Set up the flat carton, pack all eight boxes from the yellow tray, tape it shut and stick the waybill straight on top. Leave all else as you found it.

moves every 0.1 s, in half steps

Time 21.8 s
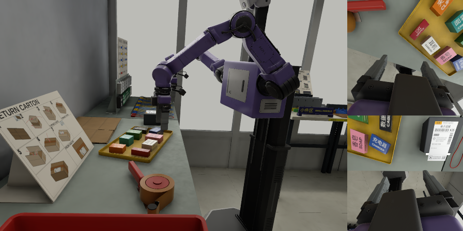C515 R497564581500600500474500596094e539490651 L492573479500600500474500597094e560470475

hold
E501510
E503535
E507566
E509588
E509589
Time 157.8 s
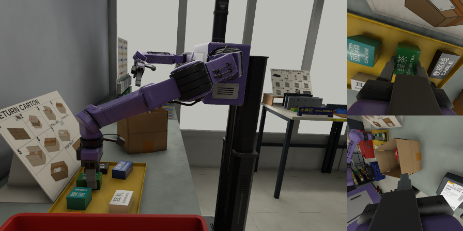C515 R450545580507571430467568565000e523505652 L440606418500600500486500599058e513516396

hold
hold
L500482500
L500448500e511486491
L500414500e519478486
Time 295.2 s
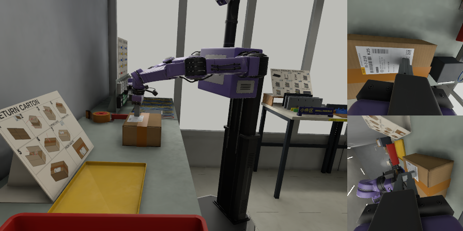C515 R439566572507534406497594534013e491515677 L453583553492598519502481598000e523512494

hold
L499506497
L500492491
L501476478
L502476455e513488462
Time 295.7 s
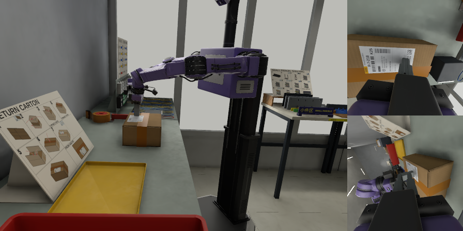C515 R438566572507534406498594534013e491515677 L453581551492598519502481598000e524511493

L505488439e517500453
L507516444e514510463
L504532462e509516480
L500528485e505514494
L498512495
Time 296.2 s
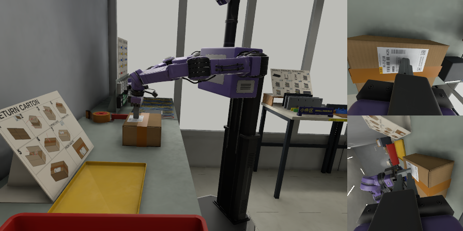C515 R439566572507534406497594534013e491515677 L454583542492598519502481598000e526512486

L500492489
L501476478
L502476455
L505488441
L505514445
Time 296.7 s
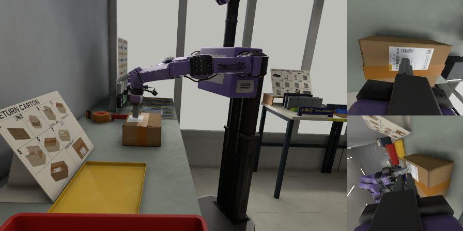C515 R439566572507534406498594534013e491515677 L454580536492598519502481598000e528510482

L503530464e513520482
L500530485
hold
hold
hold
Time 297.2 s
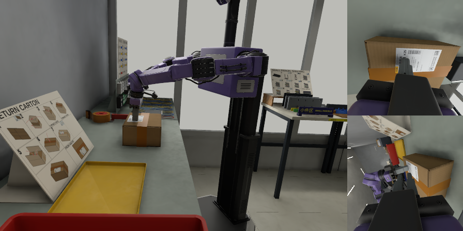C515 R439566573507534406497594534013e491515677 L454583532492598519502481598000e529512479

hold
L511468485497506501500
L529430469496512500510
L562418435493526501508e547452424
R508498497504500502524 L593436410491536500500e571464405
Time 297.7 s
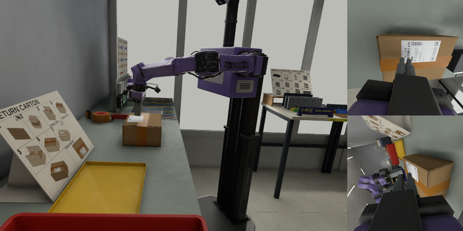C515 R438566572507534406498594534016e491515677 L460574525493598517511484598006e533506473

R537500481525500502500e501494503 L612460392489544500504e589478398
R568500465548502506530e506464511 L615466389488546497509e596476407
R591498453562502508500e503468508 L615470389486548496500e600482418
R595494455565504511524e483442488 L613468388486548496504e610484426
R597498455568504510500e465442465 L616468387486548498500e618488432
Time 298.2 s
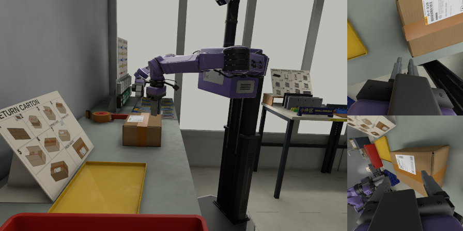C515 R452566566504562421495579561085e491510678 L482567503497599510541492591019e554502453

R599500454569504511509 L616468387486548496505e622490443
R603508452569504511500 L618468384486548496500e634494450
R608514450568504510500 L615468385486548496500e635502462
R611520447566506510500 L586476416490536498500e602504478
R618526446564506509500 L547488453
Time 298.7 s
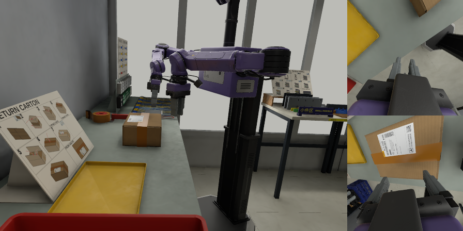C515 R478569553496594466492533594094e477493656 L508560478499600501571500571024e583501442

R623534445561504510500
R621534444558504508500e497442266
R592526460543502506500
R554512476
hold
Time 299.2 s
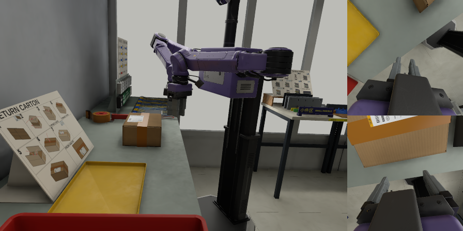C515 R498574544490599500493500600094e475482615 L509560477500600500572500570024e584501442

hold
hold
L499500502
hold
L502500496
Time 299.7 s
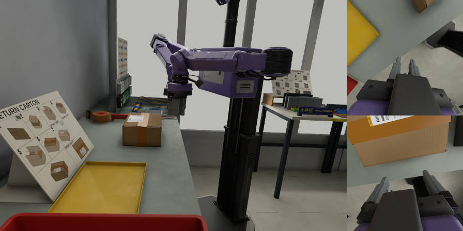C515 R498574544490600499493500600094e475482615 L508560478500600500572500570024e584501442

R501500498 L502498496
hold
hold
hold
R501500498
